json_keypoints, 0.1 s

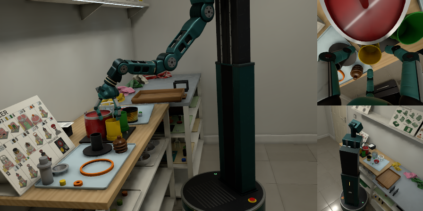R 664 78 904, 1 0 -100, -98 18 -1, 82, tips 0 -49 152, 43 25 153, -42 24 152. Base. Camera 991 1482 1320, -37 -89 -26, -91 40 -9
{"arm": {"points": [662.2, 78.2, 1023.8, 713.8, 69.2, 904.4, 613.8, 87.6, 903.1], "thumb": [0.0, -49.2, 152.2], "index": [42.8, 24.7, 152.6], "middle": [-42.2, 24.4, 152.1]}, "base": [0.0, 0.0, 0.000]}

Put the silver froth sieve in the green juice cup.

{"arm": {"points": [657.5, 57.5, 1054.2, 708.8, 48.4, 934.5, 608.1, 67.4, 933.9], "thumb": [0.0, -49.9, 152.2], "index": [43.1, 24.8, 152.7], "middle": [-42.5, 24.6, 152.2]}}
